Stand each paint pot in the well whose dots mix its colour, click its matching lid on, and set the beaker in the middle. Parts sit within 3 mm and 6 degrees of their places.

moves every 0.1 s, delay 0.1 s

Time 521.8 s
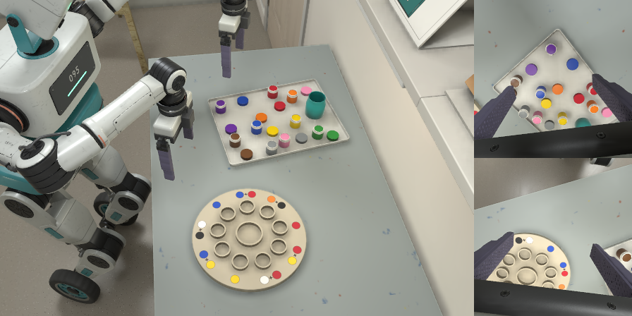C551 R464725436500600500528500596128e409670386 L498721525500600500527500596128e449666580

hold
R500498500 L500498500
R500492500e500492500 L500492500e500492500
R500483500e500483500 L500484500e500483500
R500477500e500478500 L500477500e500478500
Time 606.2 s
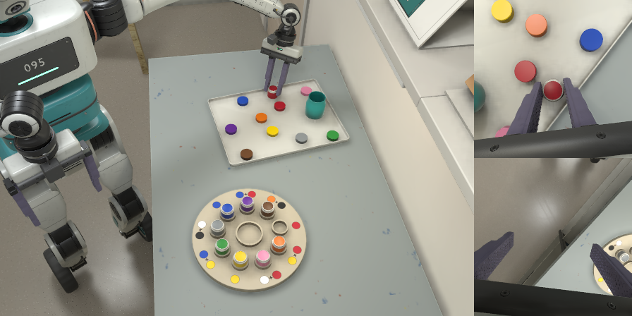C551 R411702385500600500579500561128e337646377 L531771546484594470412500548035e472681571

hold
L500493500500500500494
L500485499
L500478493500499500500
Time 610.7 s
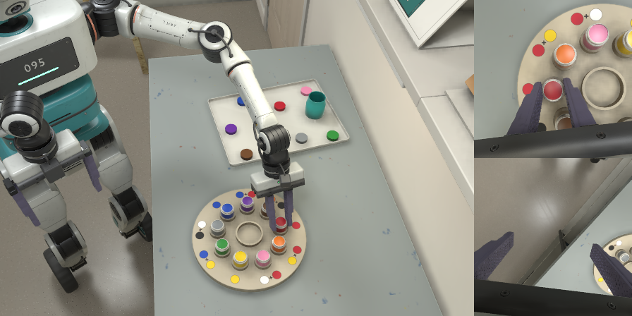C551 R411702385500600500579500561128e337646377 L530768411511594468406500467035e487680494

hold
hold
hold
hold
L500494500
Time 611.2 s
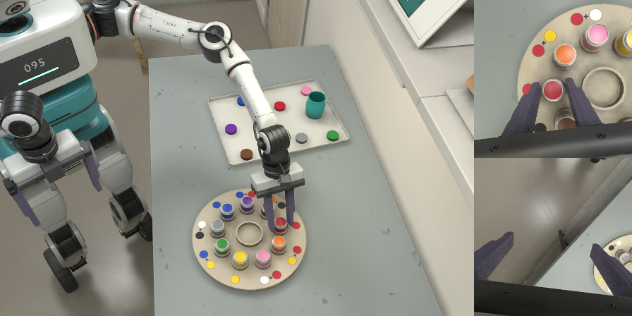C551 R411702385500600500579500561128e337646377 L530768410511594468406500467043e487680494

L500487500
L500479501
L499474504501500500505
L496475514
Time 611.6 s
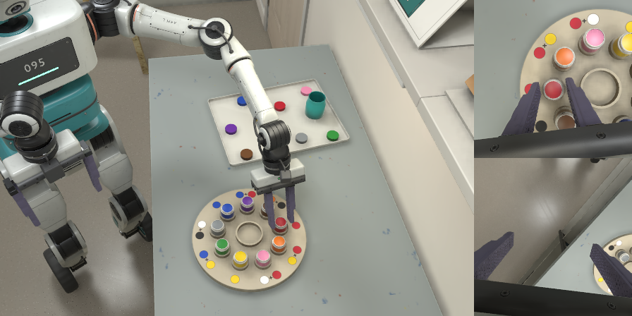C551 R411702385500600500579500561128e337646377 L530761411511594468406500467043e488676497

L491481526501500501500
L487493538502500501500e506484539
L485503546503500501500
L484508548503500501500
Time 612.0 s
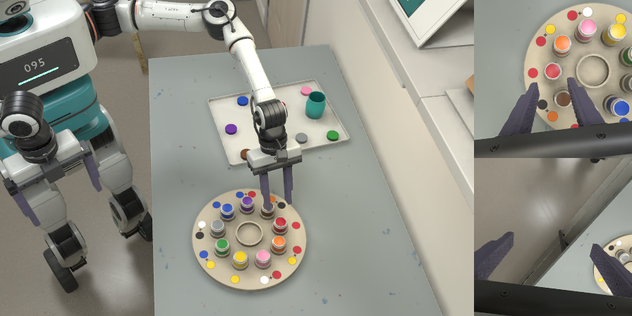C551 R411702385500600500579500561128e337646377 L527754421511595470406501467048e490670508

L484509548503500502500
L483508548503500502500
L483509549503500502500
L484508548503500502500
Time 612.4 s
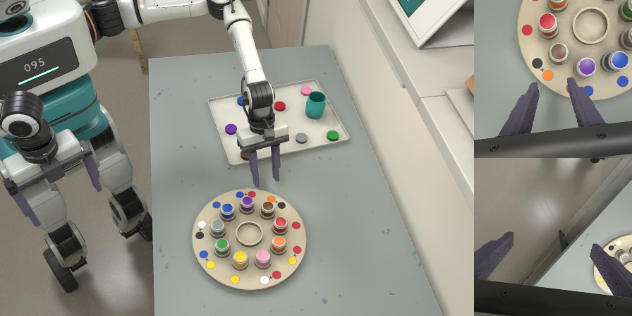C551 R411702385500600500579500561128e337646377 L519758445510596474406500466048e490670533

L484508548504500502500
L484508548
L484509547503500501500
L486514540503500501500
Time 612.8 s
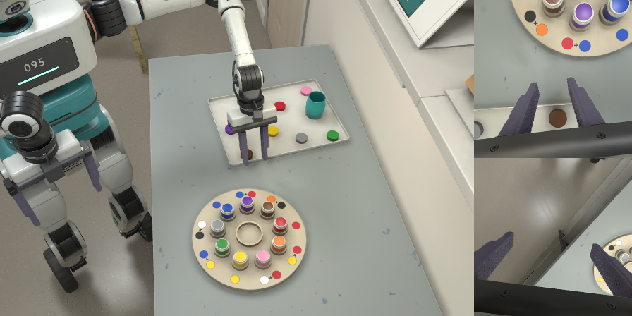C551 R411702385500600500579500561128e337646377 L512762467508597478406500466048e484675553

L489519531503500501500
L494522519
L498522508
L499517502
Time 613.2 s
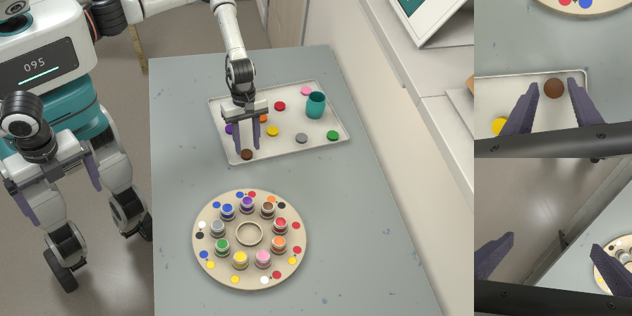C551 R411702385500600500579500561128e337646377 L509769478508598480406501466048e481677558

L500510500
L500504500
L500501500
hold
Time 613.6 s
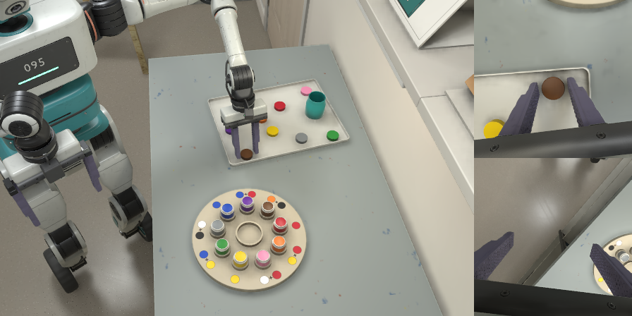C551 R411702385500600500579500561128e337646377 L508774479508598481406501466048e482678557

hold
L500503500
L500505500500500501485
hold
hold
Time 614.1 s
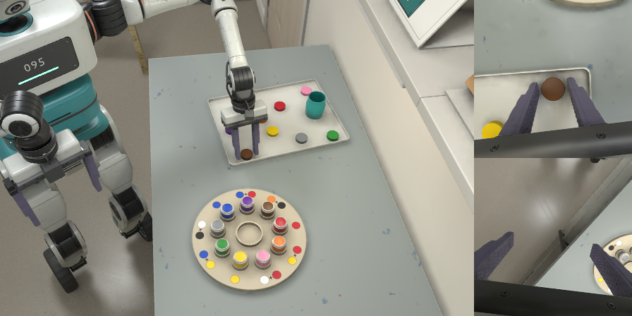C551 R411702385500600500579500561128e337646377 L508775479507598481406500466047e482678556

L500500500
hold
L500500500500500500493
L500500500500500500504
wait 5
L500494500
L500487499
L501480495
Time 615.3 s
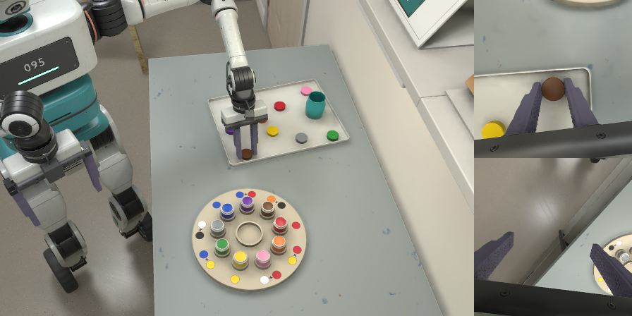C551 R411702385500600500579500561128e337646377 L508774479507598481406500466038e482677557

L503476489
L506478478
L509483466
L511486457
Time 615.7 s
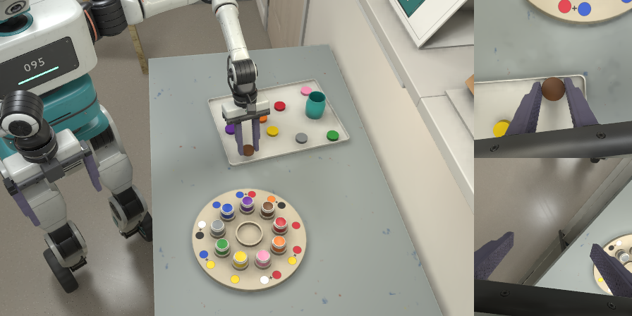C551 R411702385500600500579500561128e337646377 L510765473507598481406500466038e483676555

L512488453
L513489452
L513490452
L513489452
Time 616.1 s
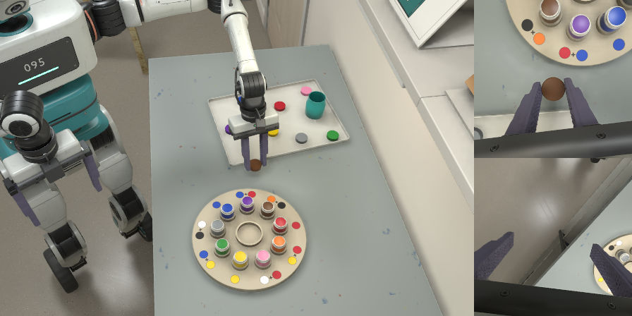C551 R411702385500600500579500561128e337646377 L515759451506598481406499466038e491672530

L512489453
L511490456
L510494461
L508502471
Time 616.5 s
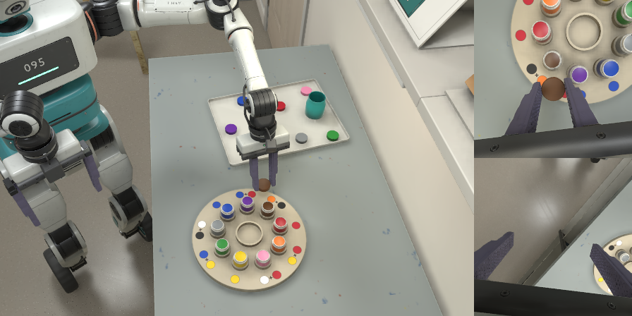C551 R411702385500600500579500561128e337646377 L519755433506598481406499466038e491671514

L505510481
L503512490
L501509497
L501504500
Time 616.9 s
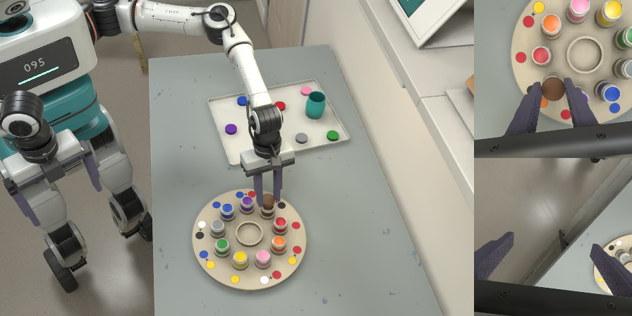C551 R411702385500600500579500561128e337646377 L522758423506598481406500466038e490674504

hold
hold
L500503500
L500506500
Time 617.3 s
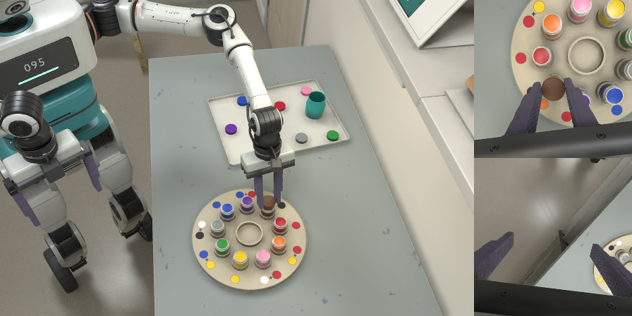C551 R411702385500600500579500561128e337646377 L522759423507598481406500466038e490674504

L500508501
L500509501
L500508500
L500505499500501499510
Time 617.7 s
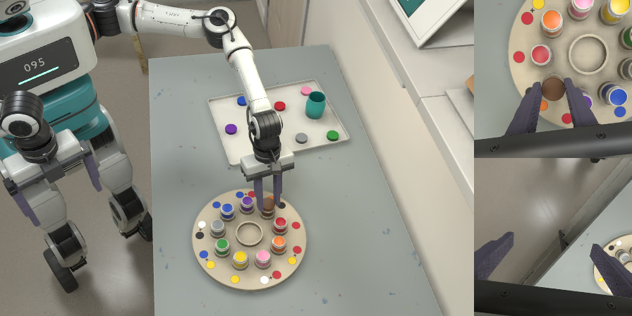C551 R411702385500600500579500561128e337646377 L522763423507598481406500466038e490676503

L500503500500501499507
L500501500500500500500
hold
L500500500
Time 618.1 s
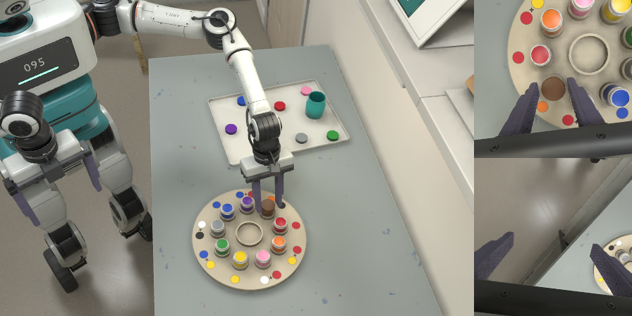C551 R411702385500600500579500561128e337646377 L522764423507598481406500467048e490676503

hold
hold
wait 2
L501496498
L501493496
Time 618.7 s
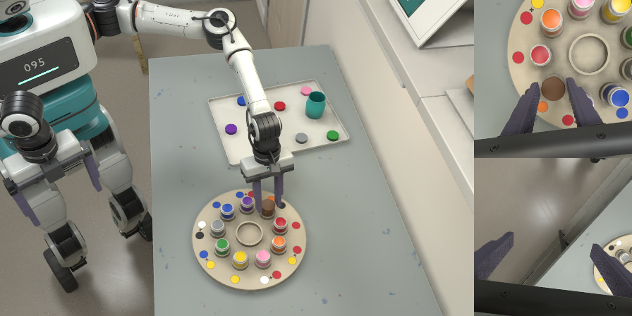C551 R411702385500600500579500561128e337646377 L522764423507598481406500467045e490676503

L501492495
L501493496
L501496498
hold
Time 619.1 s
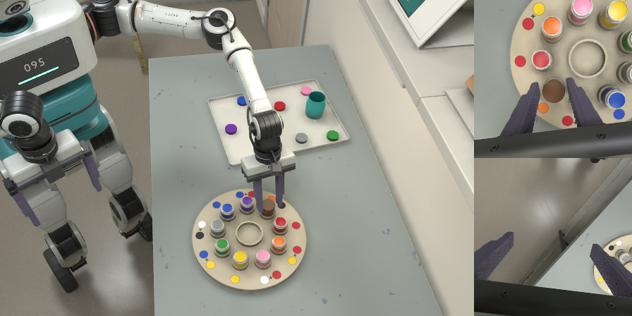C551 R411702385500600500579500561128e337646377 L522760422507598481406500467045e489675502

hold
L500500500500500500468
hold
hold
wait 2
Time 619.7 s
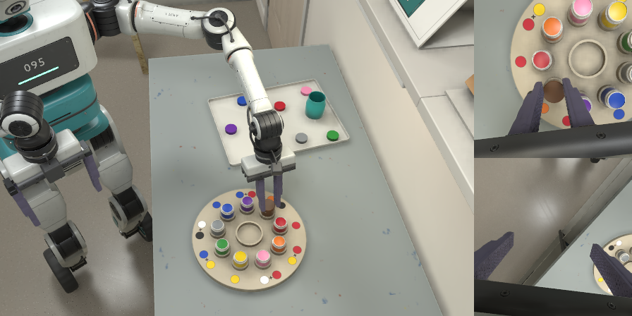C551 R411702385500600500579500561128e337646377 L522760422507598481406500467013e489675502

hold
L500501500
L500502500
L500505500
L500507500
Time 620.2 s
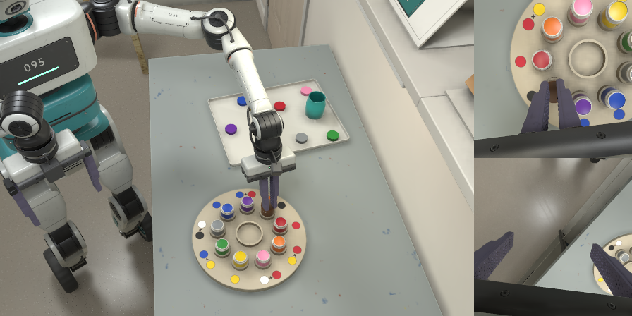C551 R411702385500600500579500561128e337646377 L522761422507598481406500467013e489676502

L500509500
L500513501
L499516501
L499518501
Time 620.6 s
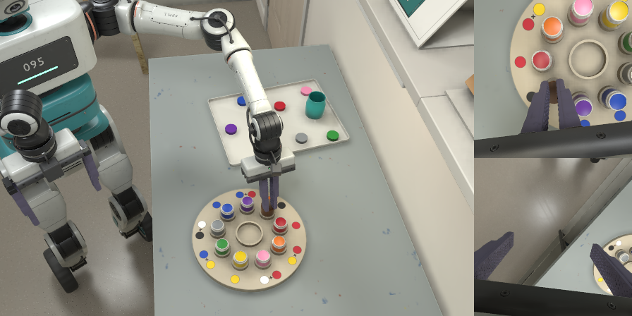C551 R410702386500600500579500561128e337646377 L522761421508598480406500467013e489676501

L499519502
hold
hold
L499512501
L499504502
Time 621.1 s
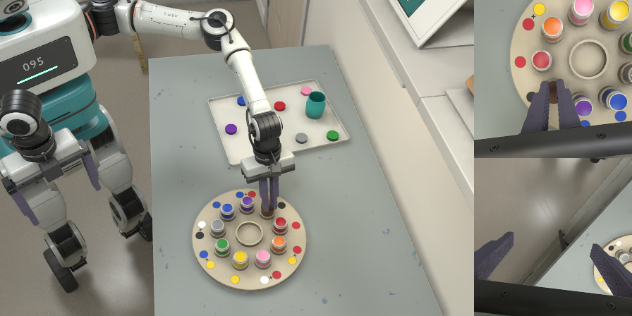C551 R410702386500600500579500561128e337646377 L522762421508598480406501467013e489677501

L500492504
L500480510500500500535
L502480524498500500500e504487531
L503491539498500500500e504491544
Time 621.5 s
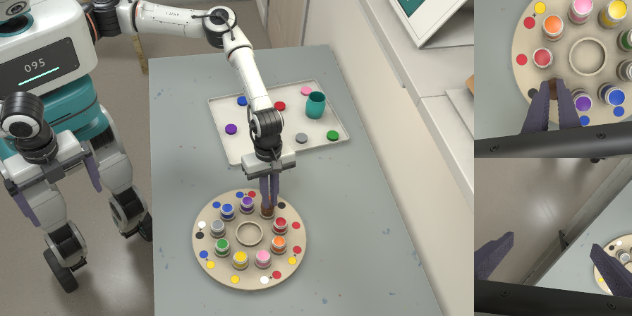C551 R411702385500600500579500561128e337646377 L523758423507598481406501467013e490674504

L504501549498500499500e502496552
L504505552497500499500
L504507553
L504507553498500500500
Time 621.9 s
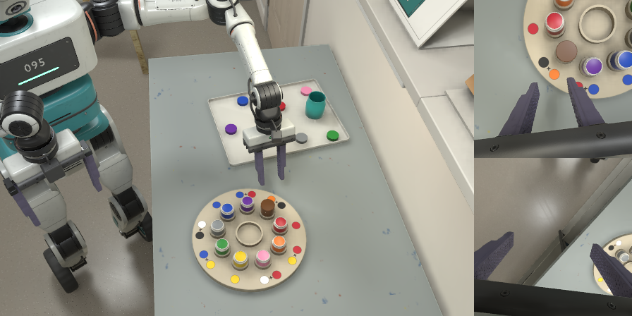C551 R411702385500600500579500561128e337646377 L525757446509597476406501467048e490673532

L504507552498500500500
L504507553498500499500
L504507553498500499500
L505507552498500499500
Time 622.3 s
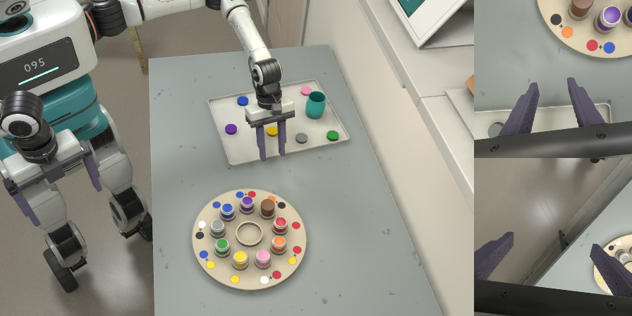C551 R411702385500600500579500561128e337646377 L527760470510596473406501467048e484677554

L505507552498500500500
L504507552498500500500
L503510548498500499500
L503515540
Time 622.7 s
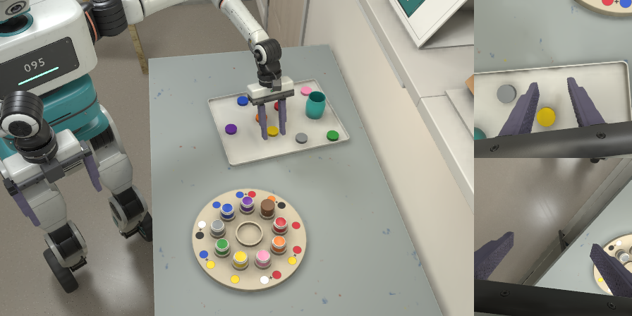C551 R411702385500600500579500561128e337646377 L529762490511595470406500467048e476679567

L503520527499500500500
L501523513
L500518504
L500512501
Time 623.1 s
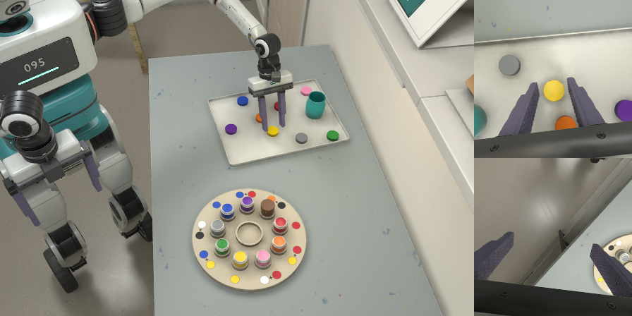C551 R411702385500600500579500561128e337646377 L530770502511594468406500467048e471680572

hold
L500502500
hold
hold
L500502500
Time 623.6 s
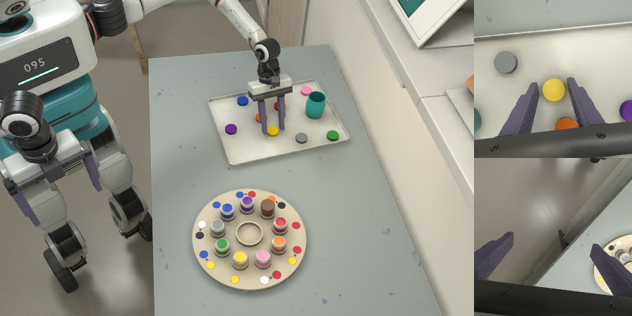C551 R411702385500600500579500561128e337646377 L530774503511594468406500467048e472680571

L500504500500500500485
L500504500
hold
hold
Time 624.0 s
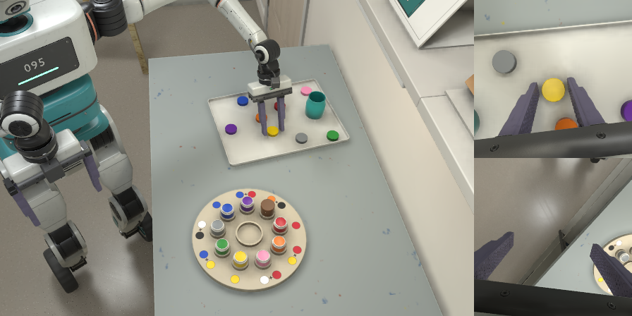C551 R411702385500600500579500561128e337646377 L530775503511594468406500467048e473680571

hold
hold
L500500500500500500493
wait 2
L500493500500500500504e496504502
L500485499
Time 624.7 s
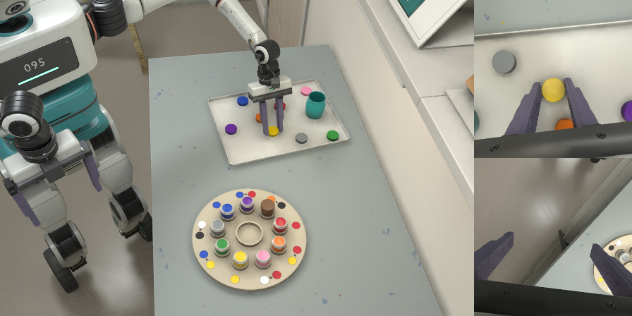C551 R411702385500600500579500561128e337646377 L530774503511594468406500467038e472680571

L499477497
L497473492
L495476477
L492483461
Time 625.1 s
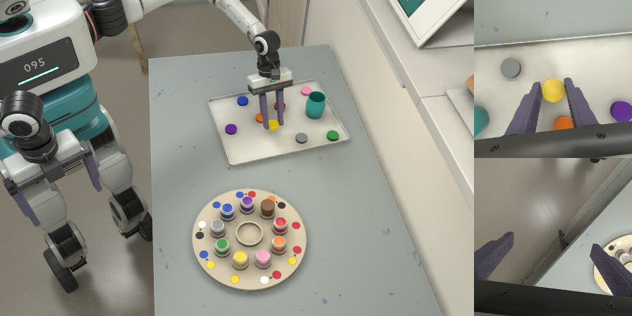C551 R411702385500600500579500561128e337646377 L529764500512594468406500467038e470681573

L490489451
L489493447
L488494447
L488494447
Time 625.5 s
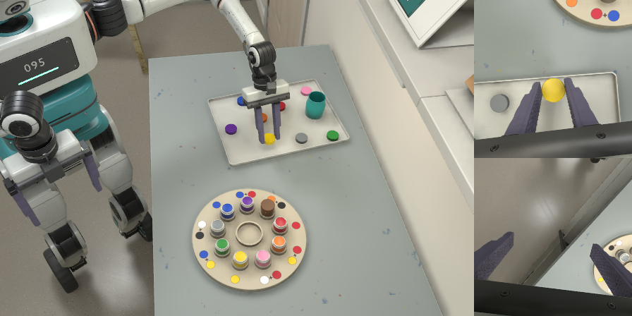C551 R411702385500600500579500561128e337646377 L524759475511594468406500467038e480678560

L489494447
L489494446e518490459
L489495447
L489494447
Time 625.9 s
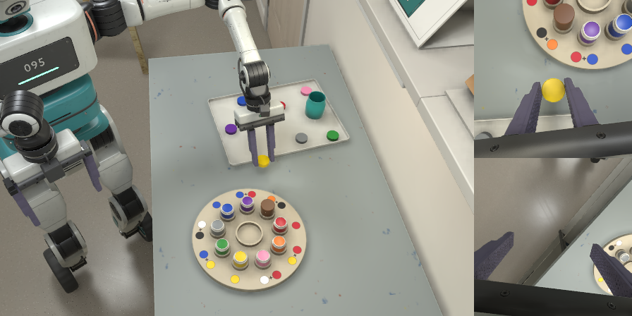C551 R411702385500600500579500561128e337646377 L519757455511594468406500467038e487675547

L489494447
L489494447
L488495448
L489494447e501495452
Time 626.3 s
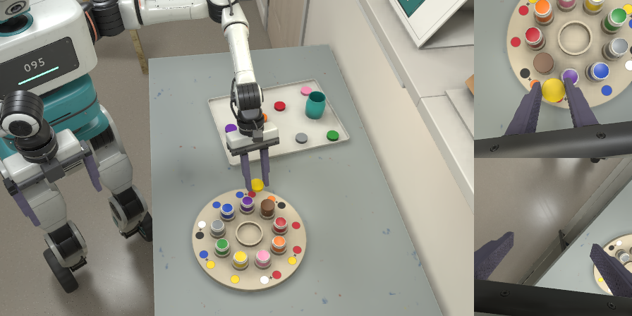C551 R411702385500600500579500561128e337646377 L513755428511594468406500467038e491672521

L489493447e497493451
L489493447e494497450
L489494447
L489495447
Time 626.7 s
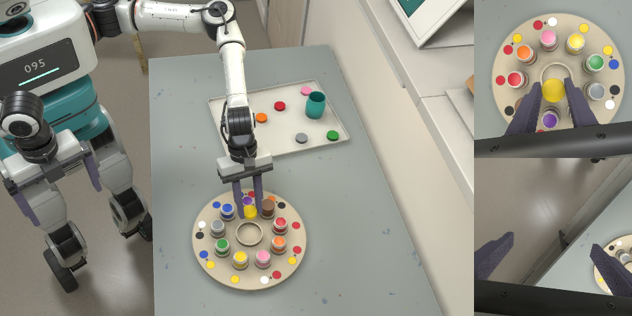C551 R411702385500600500579500561128e337646377 L508752405511594468406500467038e488671499

L490498451
L491501456
L494511470
L497519484
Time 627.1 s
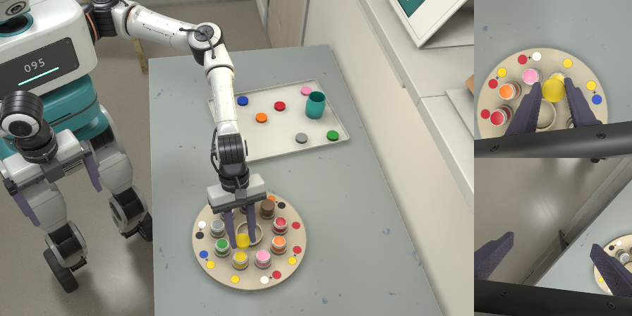C551 R411702385500600500579500561128e337646377 L503752387511594468406500467038e482674483

L500518494
L501511499
L500505500
hold
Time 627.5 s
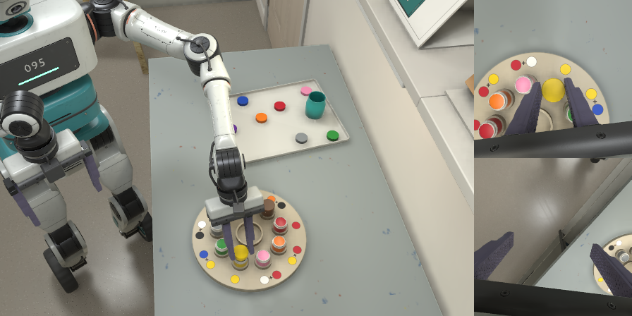C551 R411702385500600500579500561128e337646377 L503759385511594468406500467038e480678478

hold
hold
L500503501
L500506501
L500509501
